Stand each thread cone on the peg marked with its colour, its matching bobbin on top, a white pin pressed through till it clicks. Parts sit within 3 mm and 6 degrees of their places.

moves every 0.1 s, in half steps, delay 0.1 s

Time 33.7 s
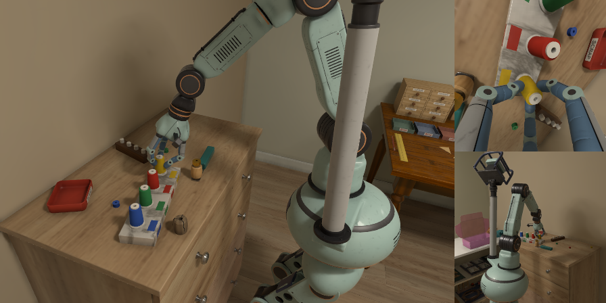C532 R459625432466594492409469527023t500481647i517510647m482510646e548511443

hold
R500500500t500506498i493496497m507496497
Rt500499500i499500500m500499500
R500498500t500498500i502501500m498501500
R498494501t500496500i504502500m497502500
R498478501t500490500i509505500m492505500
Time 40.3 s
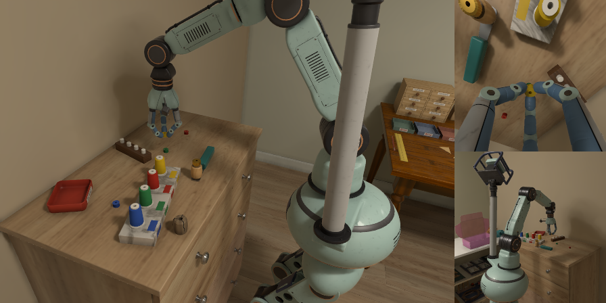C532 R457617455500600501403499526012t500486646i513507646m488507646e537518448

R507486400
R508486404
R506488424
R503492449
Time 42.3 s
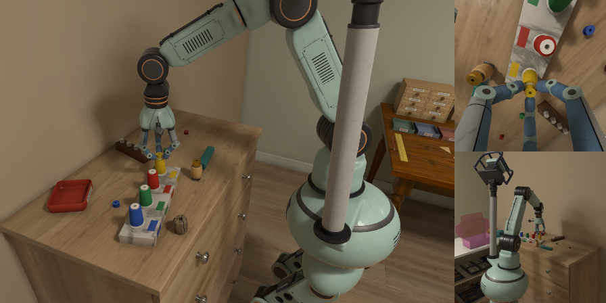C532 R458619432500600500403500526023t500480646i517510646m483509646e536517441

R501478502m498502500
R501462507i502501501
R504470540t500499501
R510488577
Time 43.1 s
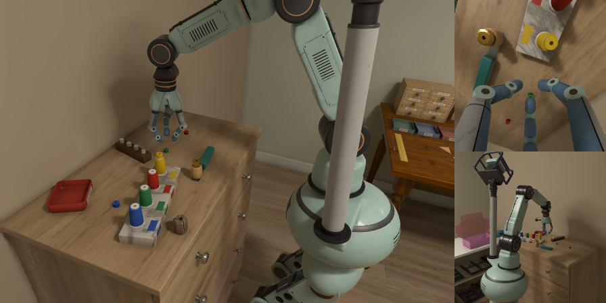C532 R461616454500600499403500526028t500478647i519511647m481511646e540515447

R512528595
R514528594
R511528591
R511528591
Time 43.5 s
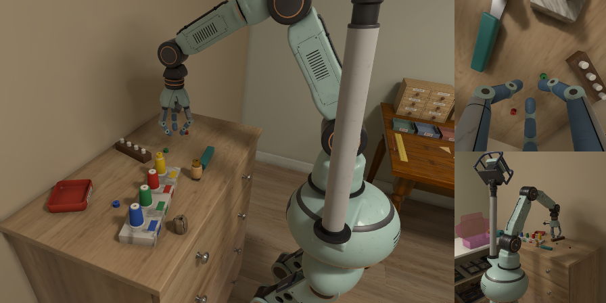C532 R464622475500600499403500526028t500478647i519511647m481511646e539517455

R512530592
R512532592
R511534591
R509534585
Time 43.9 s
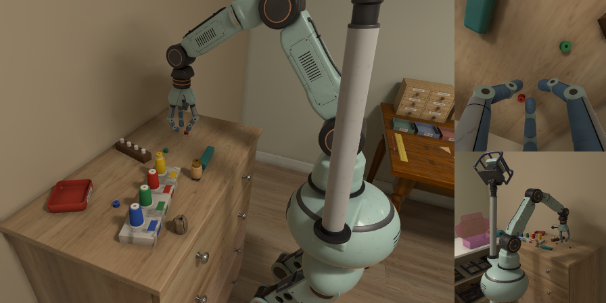C532 R466629495500600499403500526028t500478647i519511647m481511646e536521463

R507532563
R506528539
R504516517
hold
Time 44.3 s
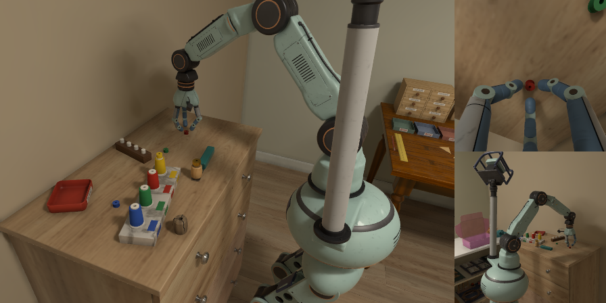C532 R468635507500600499403500526028t500478647i519511647m481511646e533526470

hold
hold
R497510500
R497518500t500501499i499499499
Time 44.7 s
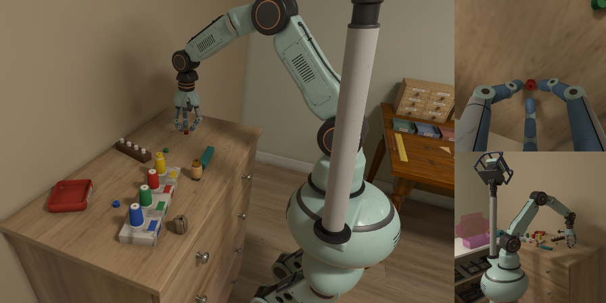C532 R468635508500600500403500526028t500478647i519511647m481511646e533527471

R500520500t500504499i495497498m504498499
R500516500t500505500i496497500m503498500
R500510500m508495500
Rt500504501i497498501m503498501
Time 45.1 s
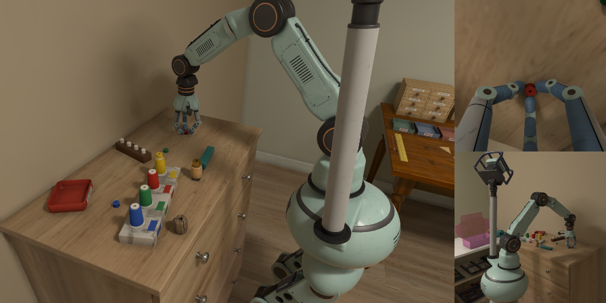C532 R468640508500600500403500526019t500483647i516509646m484509646e531528472

R500502500t500505500i496498500m503498500
Rt500501499i499499499
Rt500504498i494497497m506496497
Rt500508496i489494494m511493494
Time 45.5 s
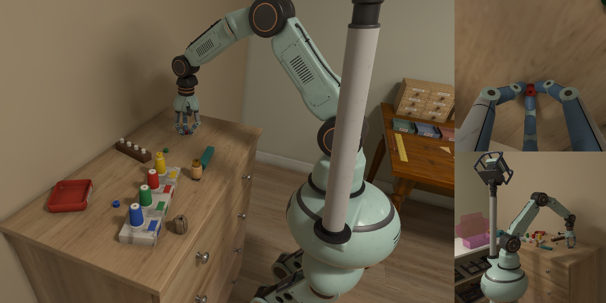C532 R468640508500600500403500526015t500484647i514508647m486508647e531528472

R500496500t500510495i487492493m514493492
R500478497i488493493m513494493
R498458488
R495450455
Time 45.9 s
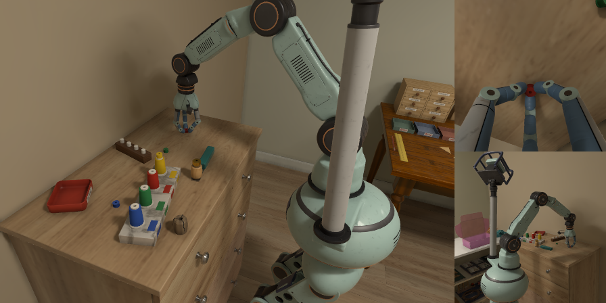C532 R468635507500600500403500526012t500486646i513507646m488507646e533526470

R492452422
R489458403
R490464401
R490468401
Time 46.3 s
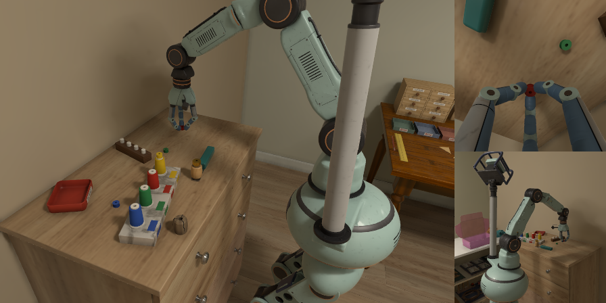C532 R465625487500600500403500526012t500486646i513507646m488507646e537520460

R488470402
R487472400
R488474399
R488474399
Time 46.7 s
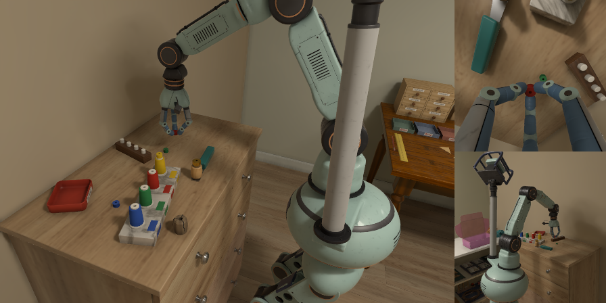C532 R463619465500600501403500526012t500486646i513507646m488507646e540516452

R488476399
R488476399
R488476399
R488480399
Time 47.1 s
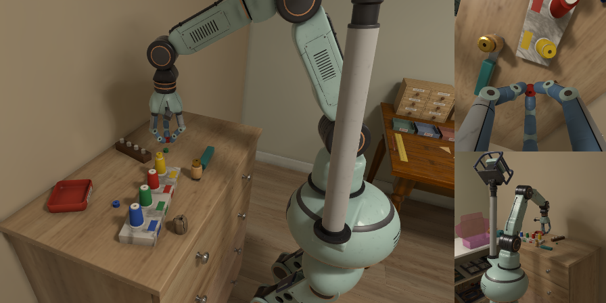C532 R460614443500600501403500526012t500486646i513507646m488507646e540515444

R487482398
R487488398
R489496403
R493510427
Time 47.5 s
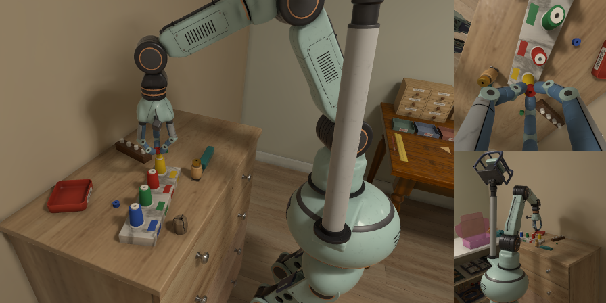C532 R458611421500600501403500526012t500486646i513507646m488507646e538516437

R495518455
R497514480
hold
hold
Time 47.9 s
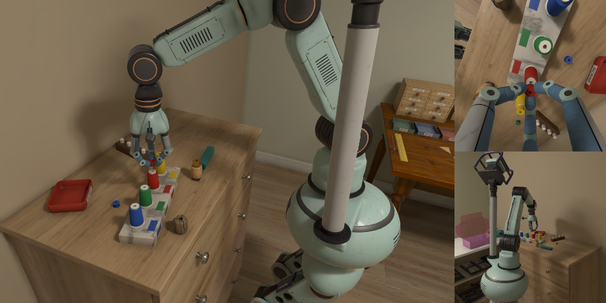C532 R457614414500600500403500526012t500486646i513507646m488507646e536518435

hold
R498516501
R497528502
R498526501
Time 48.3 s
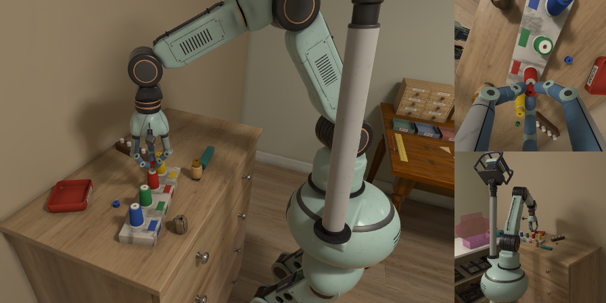C532 R457616414500600500403500526012t500486646i513507646m488507646e535518435

R500516500t500506497i492494495m509495495
R500508500t500502499i497498499m503498499
R500504500t500499500i501501500m499501500
R500502500t500497500i502502500m497502500
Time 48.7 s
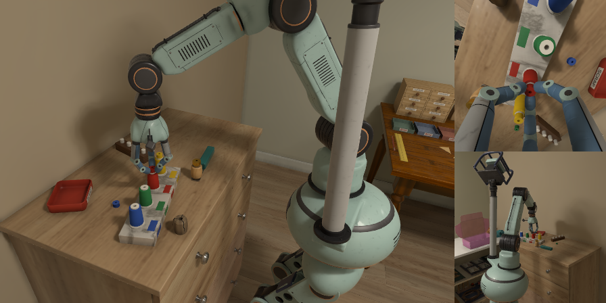C532 R457619415500600500403500526014t500484646i513507646m487507646e534519434

Rt500495500i504503500m496503500
hold
Ri503502500m497502500
R500496500m497501500
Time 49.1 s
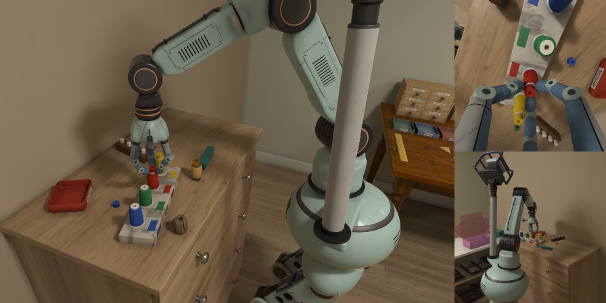C532 R457619415500600500403500526023t500480646i517510646m483510646e534519434

R500474503t500499500i502501500
R500452513500502500500m498501501
R499450544500504500500i501500501
R497464577500504500500
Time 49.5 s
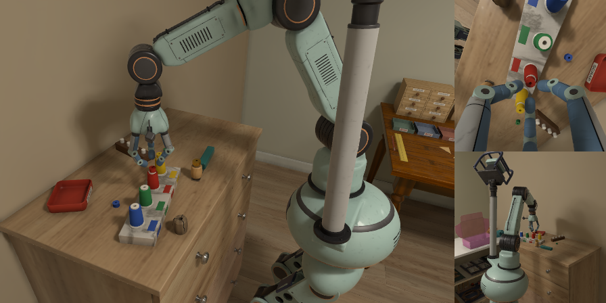C532 R457612417500600500404500527026t500479646i519511646m481511646e536518435

R497496595500504500500
R496526601502504499500
R496542601502504499500
R496550598500506500500
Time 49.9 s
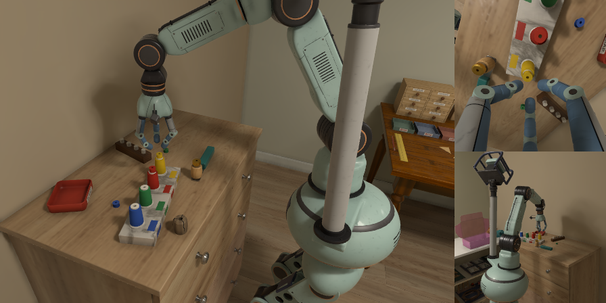C532 R456614440500600500405500530027t500479646i519511647m481511647e536517444

R497556595500506500500
R496558591
R497560589503504500500
R496558588503506500500
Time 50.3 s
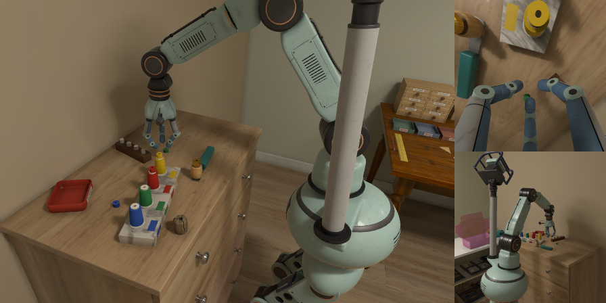C532 R455626459500600499406500533027t500479646i519511647m481511647e532521449

R496546572
R498534552500502500500
R500516526
hold
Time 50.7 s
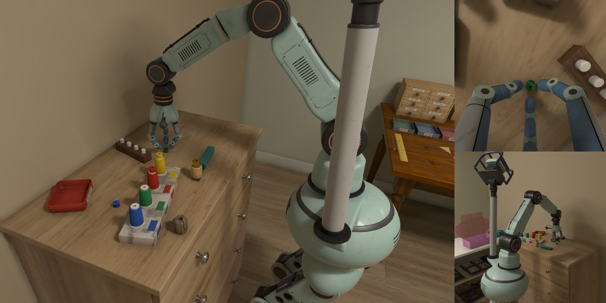C532 R455635473501600499407501536027t500479646i519511647m481511647e527526456

hold
hold
R500510500501500502500
R500520500i498499499m502499499
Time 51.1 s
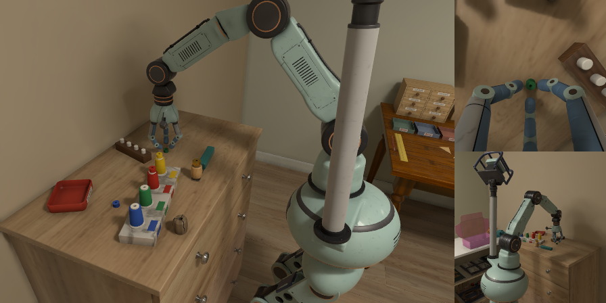C532 R455635473500600500407500536027t500479646i519511647m481511647e527526457

R499522498t500503499i494497498m506497498
R499518498t500504501i495497500m505497500
R500512500
Rt500503501i497498501m503498501
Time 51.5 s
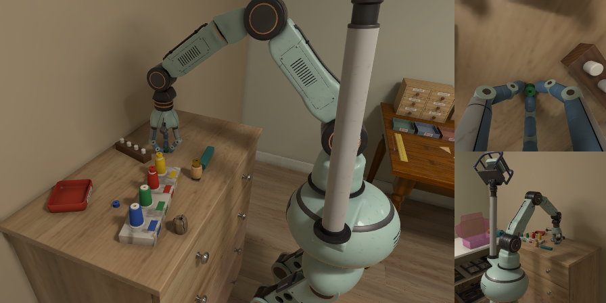C532 R454640473500600500407500536018t500482647i514508647m485508647e526528457

Rt500505500i496498500m504498500
Rt500503499i497498499m503498499
Rt500506497i492496496m508496496
Rt500509495i488493492m512493492
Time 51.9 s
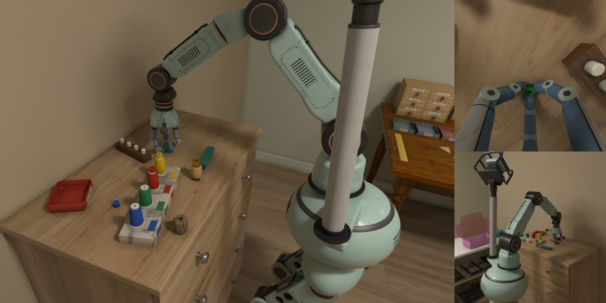C532 R455639473500600500407500536014t500484647i513507647m487508647e526528457

R500498500t500510495i487493492m513492492
R500478497
R501452492500502500500m512493493
R502430473
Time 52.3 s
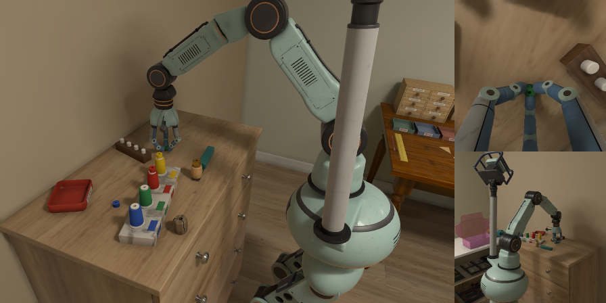C532 R454636472500600500407500536012t500485646i512507646m488507646e526527457

R502420455500502500500
R502428435500504500500
R502442419499504498500
R500454408499504498500
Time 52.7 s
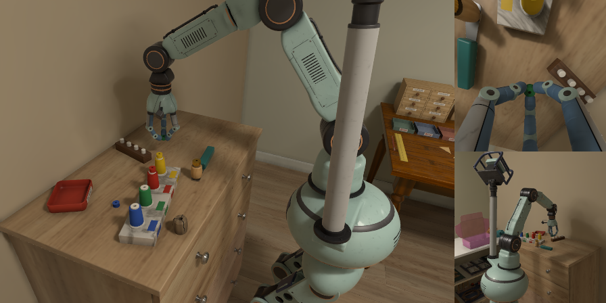C532 R455620461499600500408499538012t500485646i512507646m488507646e533521452

R501464402500504500500
R501472399500504500500
R501478399
R501484399497504500500
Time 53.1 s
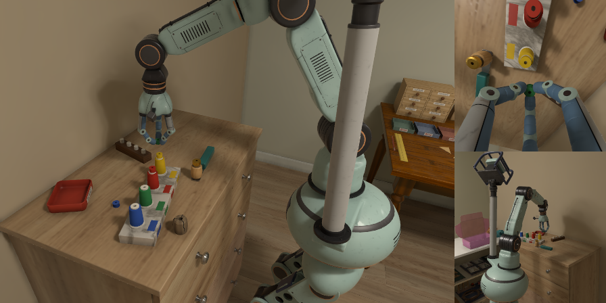C532 R455612436500600501409499541012t500485646i512507646m488507646e537517442

R501486399
R502488396499504498500
R502492396
R500500398498502501500
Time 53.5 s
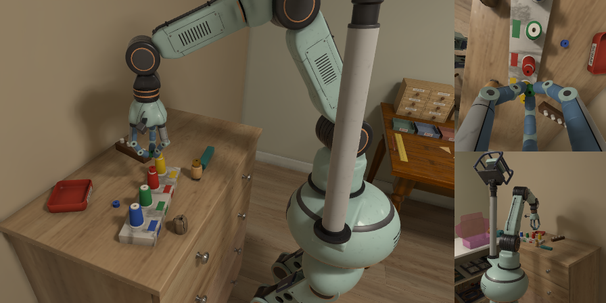C532 R455610417500600501410500543012t500485646i512507646m488507646e536517436

R501508405498504501500
R501516430
R500524459
R501518482
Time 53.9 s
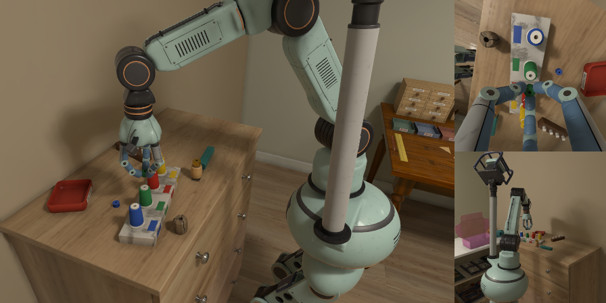C532 R456613398500600501411499545012t500485646i512507646m488507646e533520428

hold
hold
hold
R498514501
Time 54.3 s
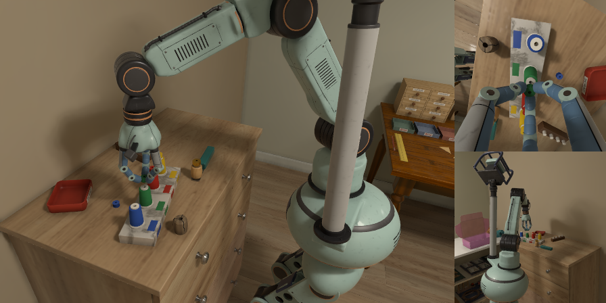C532 R456614397500600500411499545012t500485646i512507646m488507646e533521427

R496528501
R497528500
R500518500t500507496i491495495m509495495
Rt500503499i497498499m503498499
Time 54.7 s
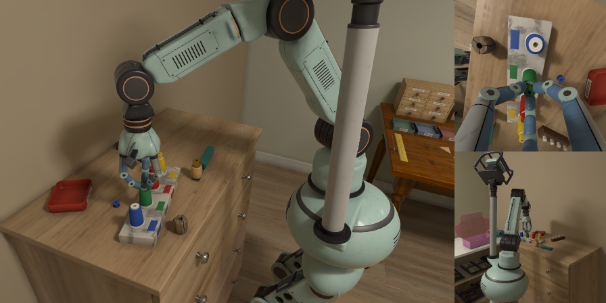C532 R455619397500600500411500545012t500485646i512507646m488507646e531522427

R500502500t500499500i501501500m499500500
R500502500t500497500i503502500m497502500
Rt500495500i504503500m496502500
Rt500494500i506503500m495503500
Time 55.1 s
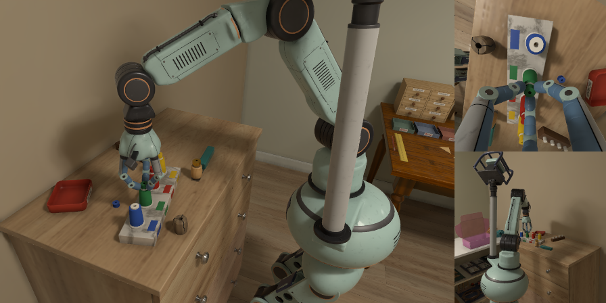C532 R455619397500600500411500545018t500482646i515508646m485508646e531522427

Rt500496500
R500496500i503502500
R496478501
R488460502
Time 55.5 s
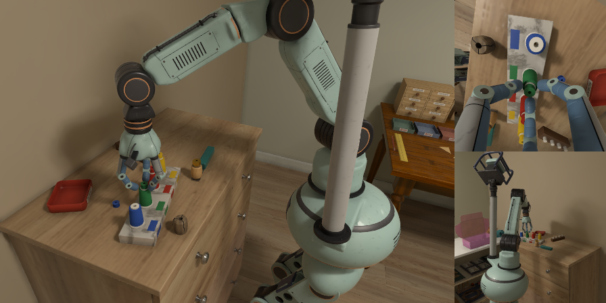C532 R455618397500600500411500545027t500478646i519511646m481510646e531522427

R459466510
R428488516
R420524518
R428554516
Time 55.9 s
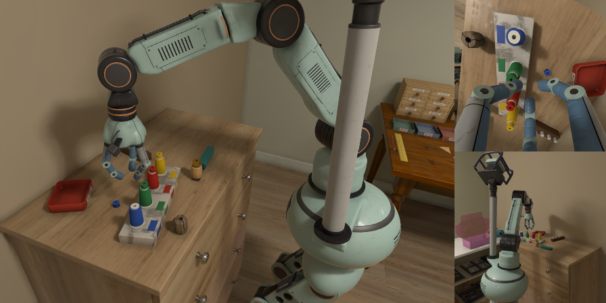C532 R442615400500600500411500545027t500478646i519511646m481510646e523529426

R450574512
R471584505
R487574503
R494554502500500500500
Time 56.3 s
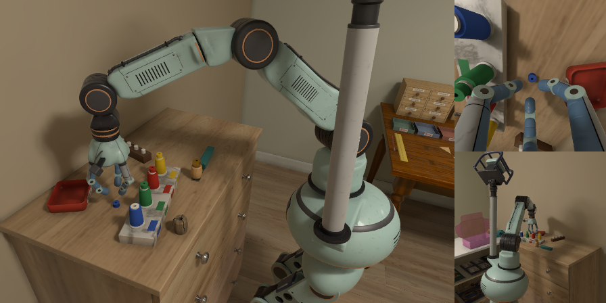C532 R435631402500600500411500545027t500478646i519511646m481510646e514539425

R498528501
hold
hold
hold
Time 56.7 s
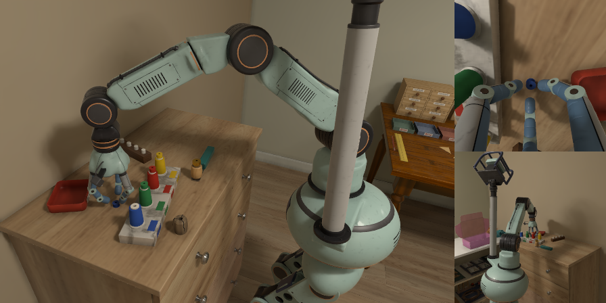C532 R435635402500600500411500545027t500478646i519511646m481510646e513540425

R499512498
R499522498
R499522498t500503499i496498499m504498499
R500514500t500504500i497498500m504498500
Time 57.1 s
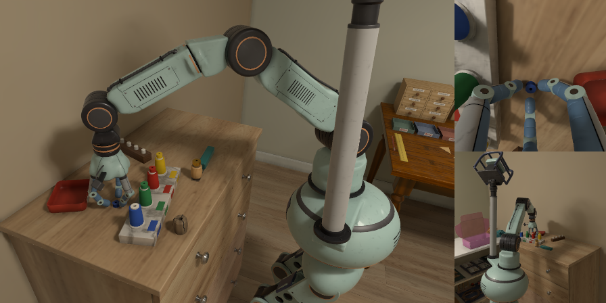C532 R434638402500600500411500545027t500478646i519511646m482510646e512542425

R500510500t500509501i492495501
R500506500t500503501i498499501m503499501
Rt500504500i496498500m504498500
Rt500501500i499500500m504498500
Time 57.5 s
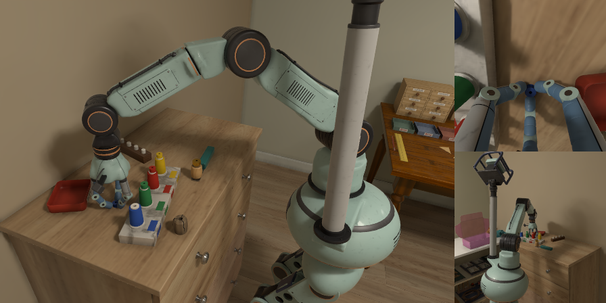C532 R434640402500600500411500545017t500484647i514508647m485509647e511542425

Rt500503499i496498499m503498499
Rt500507497i491495496m507496496
R500498500t500511495i486492492m512493493
R500478500t500511494i486492491m513493492
R503452498t500510495
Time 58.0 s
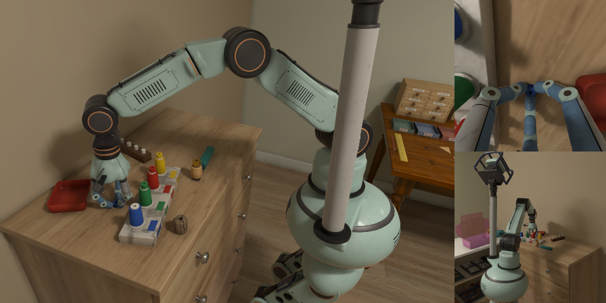C532 R434639402500600500411500545013t500486646i513507646m487508646e512542425

R513428487i487493493
R526418474
R540426458
R553444442
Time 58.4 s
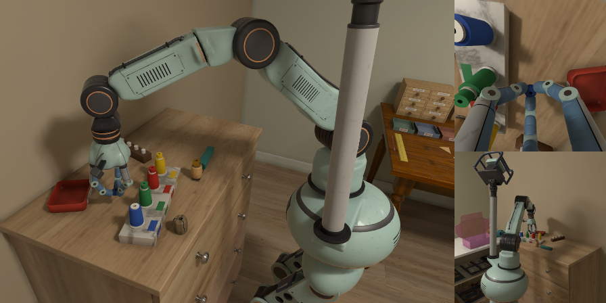C532 R437626399500600500411500545012t500487646i513507646m487508646e516536425

R562460433
R562470433
R550478444
R537484460i486493492m511492493
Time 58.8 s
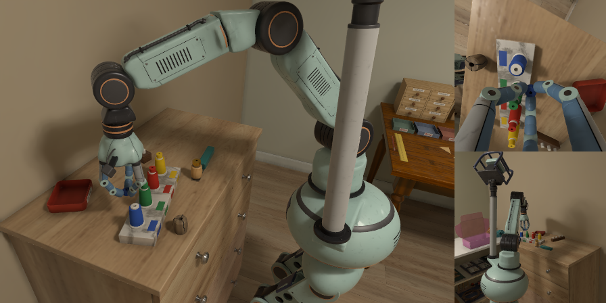C532 R450616385500600500411499545012t500487646i513507646m488508646e526527421

R519492479
hold
hold
hold
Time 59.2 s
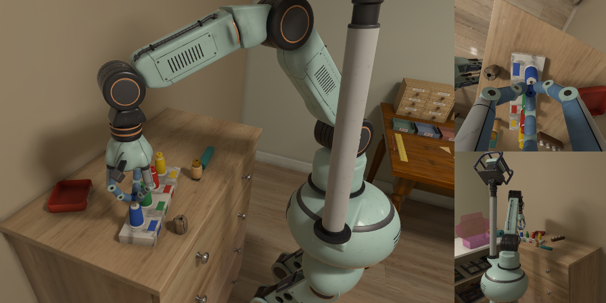C532 R455614380500600500411500545012t500486646i513507646m487508646e529525419

R497516500
R497530500
R497528500
R500518500t500507497i489495495m509494496
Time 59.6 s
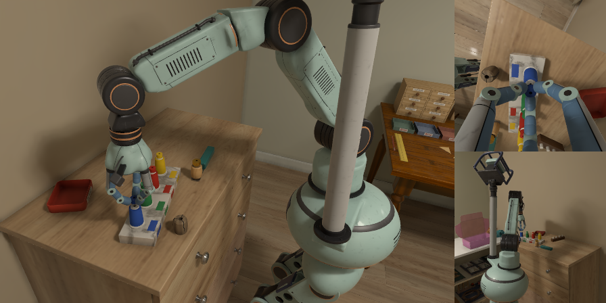C532 R455617380500600500411500545012t500486646i513507646m487508646e528526419

Rt500502499i496498499m503498499
R500504500t500499500i501500500m499501500
Rt500497500i503501500m497501500
Rt500495500i504502500m496502500
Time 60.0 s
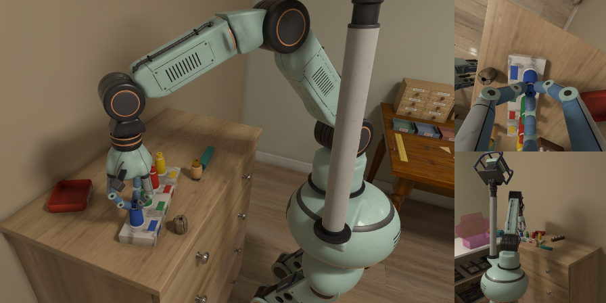C532 R455619380500600500411500545014t500485646i514507647m486508646e527527418

Rt500493500i505504500m495503500
Ri504503500m497502500
R500496500t500497500
R501476502
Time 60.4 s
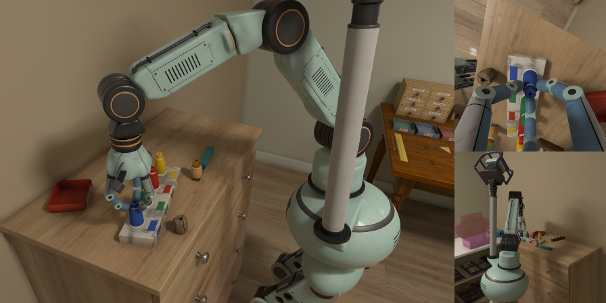C532 R454619380500600500411500545026t500479646i518510646m482511646e527527418

R499456508
R493454539500498500500
R487464574500496500500i499500500
R482482593t500503499i495497498m504498498
